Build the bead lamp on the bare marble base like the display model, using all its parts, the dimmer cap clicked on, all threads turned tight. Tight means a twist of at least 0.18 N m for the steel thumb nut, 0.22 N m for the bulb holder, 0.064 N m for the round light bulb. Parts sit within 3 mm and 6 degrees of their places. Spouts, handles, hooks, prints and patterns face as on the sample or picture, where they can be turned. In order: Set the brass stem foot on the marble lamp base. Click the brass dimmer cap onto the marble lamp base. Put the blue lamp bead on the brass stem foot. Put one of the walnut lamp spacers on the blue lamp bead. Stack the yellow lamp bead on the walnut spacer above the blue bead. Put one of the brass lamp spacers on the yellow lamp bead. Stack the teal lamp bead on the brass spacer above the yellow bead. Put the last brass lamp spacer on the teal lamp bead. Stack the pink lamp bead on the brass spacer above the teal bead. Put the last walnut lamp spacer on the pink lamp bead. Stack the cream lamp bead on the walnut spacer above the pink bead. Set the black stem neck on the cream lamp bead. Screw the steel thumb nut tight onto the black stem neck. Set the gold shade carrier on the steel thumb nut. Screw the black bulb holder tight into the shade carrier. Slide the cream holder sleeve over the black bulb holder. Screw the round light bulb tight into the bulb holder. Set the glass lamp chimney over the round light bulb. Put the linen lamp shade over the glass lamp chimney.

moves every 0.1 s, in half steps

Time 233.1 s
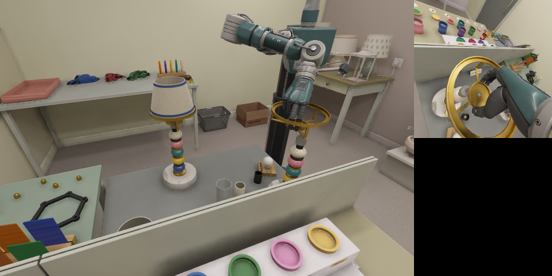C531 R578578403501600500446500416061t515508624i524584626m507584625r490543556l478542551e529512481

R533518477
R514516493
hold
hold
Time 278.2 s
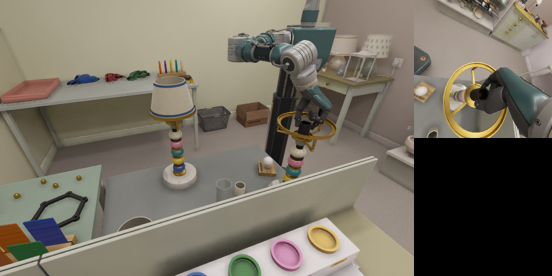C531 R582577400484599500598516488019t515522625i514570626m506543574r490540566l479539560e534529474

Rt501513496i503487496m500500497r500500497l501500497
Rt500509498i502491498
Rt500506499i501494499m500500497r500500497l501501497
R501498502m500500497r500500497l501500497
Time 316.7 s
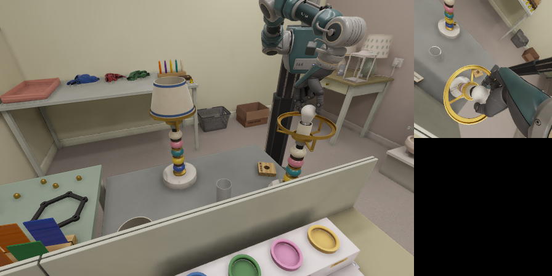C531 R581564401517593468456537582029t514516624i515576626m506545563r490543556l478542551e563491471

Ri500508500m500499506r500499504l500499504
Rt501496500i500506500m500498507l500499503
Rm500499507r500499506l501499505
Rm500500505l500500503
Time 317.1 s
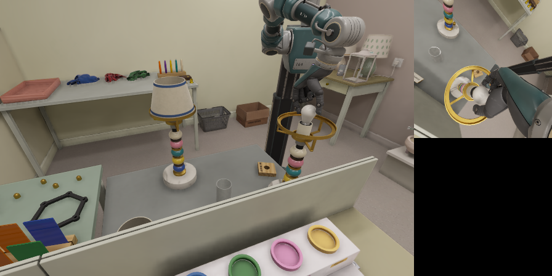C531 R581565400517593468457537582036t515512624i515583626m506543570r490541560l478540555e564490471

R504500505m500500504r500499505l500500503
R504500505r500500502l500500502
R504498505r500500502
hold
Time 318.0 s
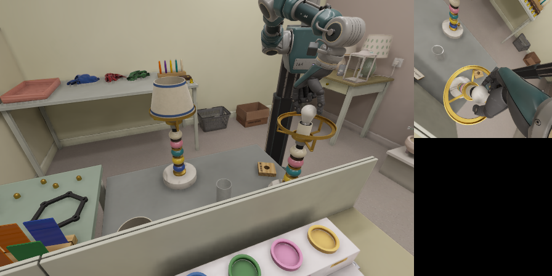C531 R581565401521593470447537576036t515511624i515583626m506543574r490540566l478540559e562491471

R494500496500402500500e438544501
R495498494500386500500
R501498493498380501500e454526507
R505498493498378501500
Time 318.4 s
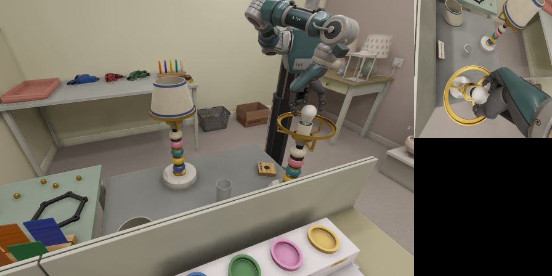C531 R581565400536593493409536518036t515511624i515583626m506543574r490540566l479539560e551497473

R505498491500378500500
R504498494500378500500e468514511
R506500495500380500500
R509498496498378501500e471518510
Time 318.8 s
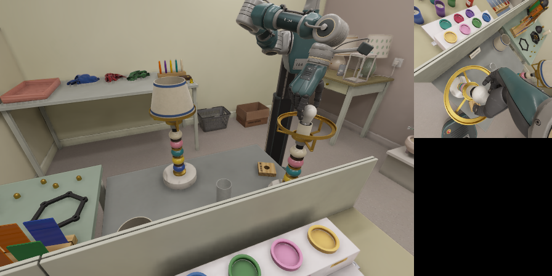C531 R581565399528593522427536442036t515511624i515583626m506543574r490540566l479539560e543501475

R510500497498378501500e474522506
R513500500500378500500e479528502
R512500501500378500500e483534497
R513498503500378500500e488536495
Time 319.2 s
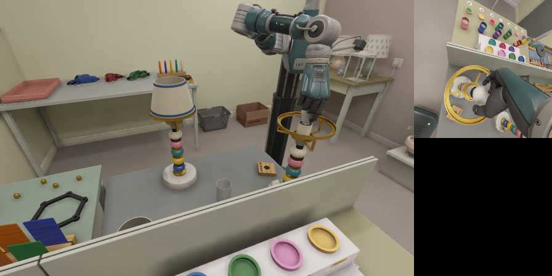C531 R582565399501594535498535406036t515511624i515583626m506543574r490540566l479539560e539506476

R512498505500378500500e496536491
R511500508500378500500e503536487
R509500509500378500500e510534484
R507498510500378500500e517530480
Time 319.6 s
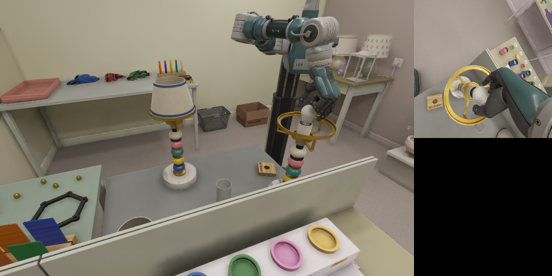C531 R582565399473594523570535437036t515511624i515583626m506543574r490540566l479539560e539512474

R507498510500378500500e523528480
R505500511500378500500e528524480
R502500513500378500500e529518481
R500498513500378500500e532506480
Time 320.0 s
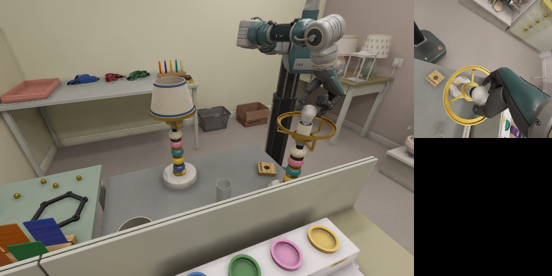C531 R583565400465594497594535502036t515511624i515583626m506543574r490540566l479539560e543517470

R499498512500378500500e532500484
R498498510500378500500e531500485
R495500509500378500500e525502488
R493500508500378500500e518502491
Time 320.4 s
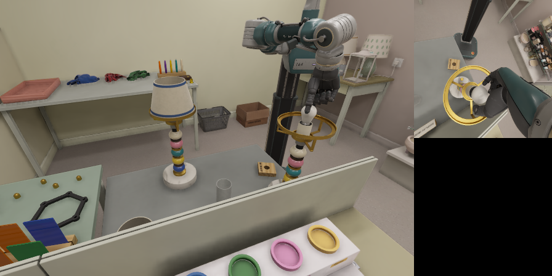C531 R582565401482593468550536579036t515511624i515583626m506543574r490540566l479539560e548516467

R491498504499378503500e514496493
R493498504499386503500t500505500i500495500e507498496
R496498502501404502500t500511500i500490500e504496500
R498500501502434499500t500512500i500488500
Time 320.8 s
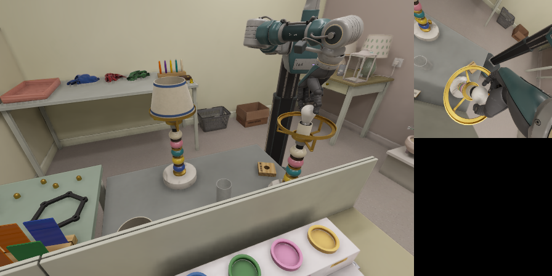C531 R581565401509593464479537590030t515515624i515578626m506543574r490540566l479539560e549516467

R500498500500468500500t500511500i500487500
Rt499497500i500494500
Rt500502499i501495499
R504500503500500500500t500507499i502492498m500500498r500500498l500500498
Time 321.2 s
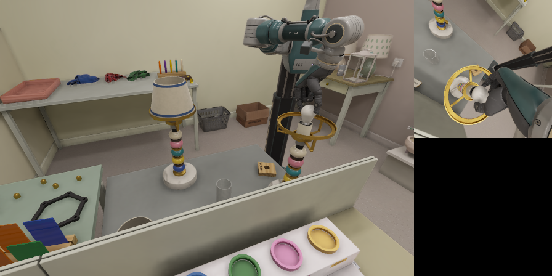C531 R581564401514593466466537587025t515517625i515572626m506543574r490540566l479539560e549515467

Rt501511498i502490497m500500497r500500497
Rm500500497l501500497
Rt501511498i501489498m500500497r500500497
Rt500511498m500500497r500500497l501501497
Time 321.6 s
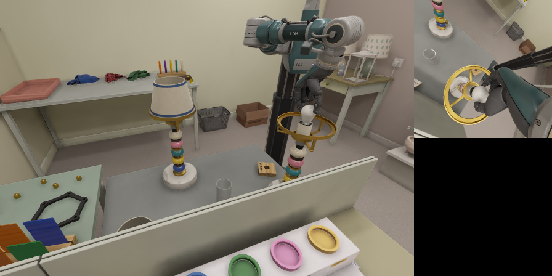C531 R581565401514593466466537586023t516520624i515572625m506543571r490540563l479539557e549515467

R501498502i501488498m500500497
Rm500500497r500500497l500500498
Rm500500497l500500498
Rm500500497r499500497l500500498
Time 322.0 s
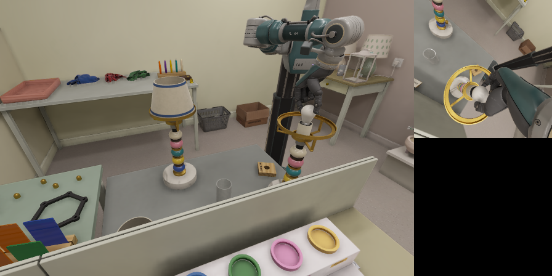C531 R581565401514593466466537586023t515520624i515572625m506543567r491540559l479540554e549515467

hold
R502500504500504500500m500501498r500501498l500501498
R504500503500526500500
R506500504500556500500
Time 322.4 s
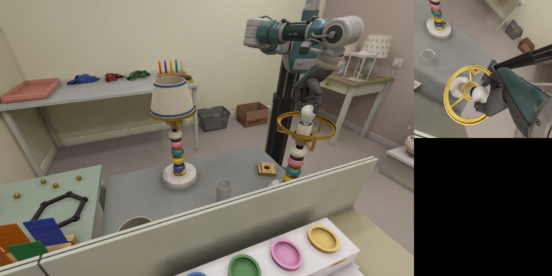C531 R581565401512593465472537589023t514519624i515572625m506544564r490541557l479541552e549516467

R510500502500588500500t502510499m500501499r499501499l500501499e507506496
R512500501500608500500e504504498
R511500499498618501500e497502499
R510500497498622501500t502511498r500502499e488504503
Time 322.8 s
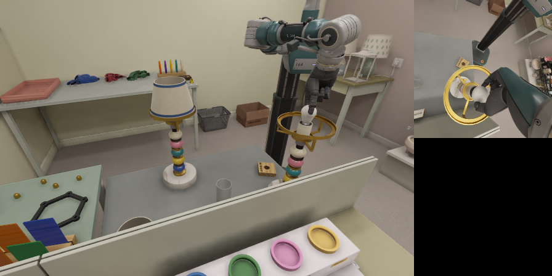C531 R582565401491593465528536589024t515519624i515572626m506545563r490542556l478542551e549516467

R509500496500622500500e484504508
R508500494499622498500e478502511
R505500493499622498500e474494515
R504500494500622500500
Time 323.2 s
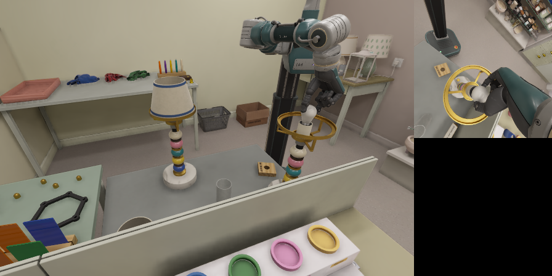C531 R582565400466593488590536527024t516520624i515572626m506545563r490543556l478542551e545516469

R501500493500622500500
R499500494498622501500e472484520
R499500494498622501500
R497500495500622500500e484472521
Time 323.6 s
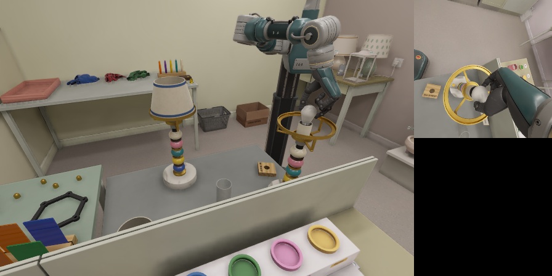C531 R582565399470594518578535449024t516520624i515572626m506545563r490543556l478542551e540512473

R496500497499622498500
R495500498498622501500e496466515
R494500501500622500500
R494500501500622500500e515464504
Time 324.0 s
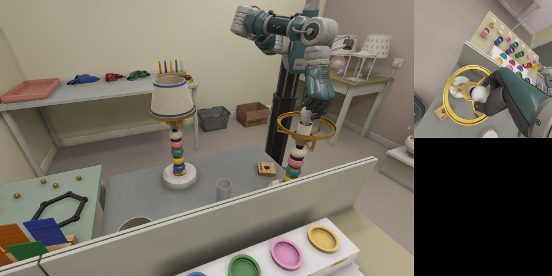C531 R581565399491594533522535409024t516519624i515572626m506545563r490543556l478542551e538506476

R493500504500624500500
R494500505500624500500
R495500507500622500500e531476491
R495500509500622500500e537478489
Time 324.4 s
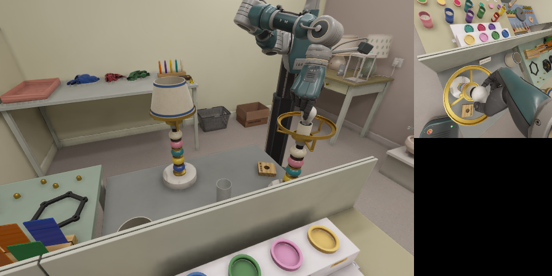C531 R581565399525593526437536431024t516519624i515571625m506545563r490543556l478542551e543499476

R498500510501622502500e538486486
R501498511501622502500e528510480
R502500513500622500500e525514479
R503500512500622500500
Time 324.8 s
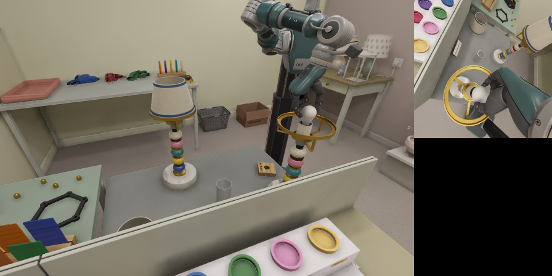C531 R580565400536593502407536493024t515519624i515572625m506545563r490543556l478542551e549498473

R505500511500622500500
R509500509500618500500t501509499i501492499
R508500507500592500500t500503500i500497500e521508488
R507500505501560497500t500499500i500500499e523492493
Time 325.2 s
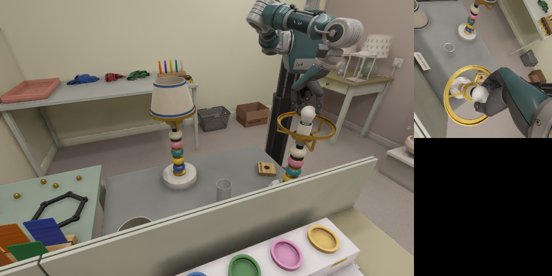C531 R581566401524593473437536569025t515519624i515572626m506545563r490543556l478542551e553500470

R507500505501540497500t501499500i500501500e543462501
R506500504500534500500t501498500i500502500e566446503
R505496502498524501500t501498500i500503500e557458503
Rt500495500i500506500m500500501r500499501l500500501
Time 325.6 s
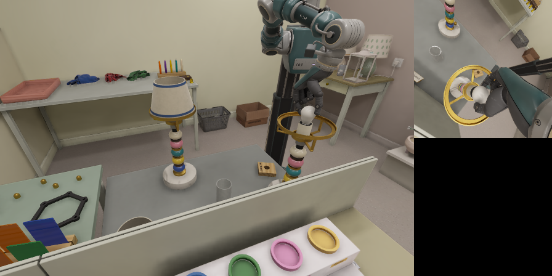C531 R581566401517593468456537582028t515516624i515575626m506545563r490543556l478542551e564491471

Rt500494500i500509500m500499505r500498504l500499504
Rt500496500m500500506l501497504
Ri500504500m500500506r500498506l500499504
Rm500500506r500500504
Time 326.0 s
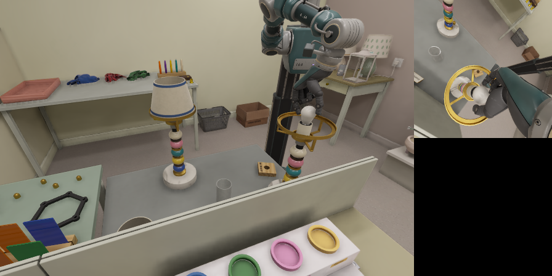C531 R581566400517593467457537582037t515511624i515583626m506545569r490541560l478539555e564490471

Ri500499500m500499505r500500503l500500502
R504500505r500500502
Rr500500502l500500502
Rr500500502l501500502
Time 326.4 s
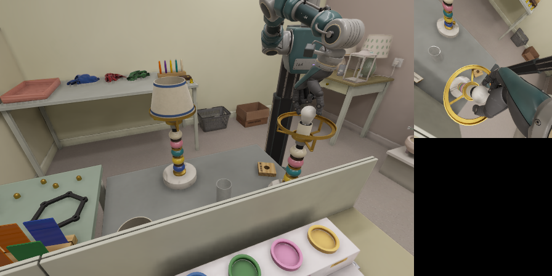C531 R581566401517593467457537582037t515511624i515582626m506544574r490541564l478540557e564490471

Rr500500502
hold
R502498504500494500500l500500501
R501498502500470500500e483514497
R497498499500442500500e462528496
